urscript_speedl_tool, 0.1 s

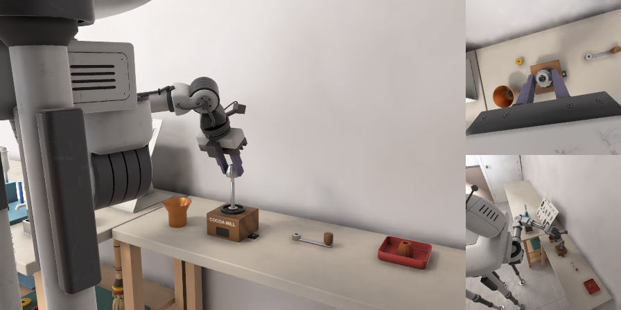R -5 254 991, 27 87 42, 84 1 -54, 33. Base. Camera 425, 0 21 98, 100 1 0

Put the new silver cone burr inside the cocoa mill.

speedl(in_tool([-0.012, 0.001, 0.021, 0.00, 0.00, 0.00]), a=5)
rq_move(254)
set_base([0.000, 0.000, 0.00])
